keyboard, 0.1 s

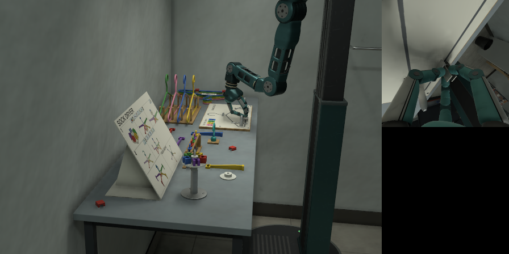R 282 642 2239, 51 86 -7, 85 -52 -10, 10, tips 0 -9 149, 14 8 152, -12 7 152. Base. Camera 1528, 0 30 95, 100 -1 0

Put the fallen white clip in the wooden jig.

> x9 thumb 0 -6 1 index 6 3 2 middle -7 4 2
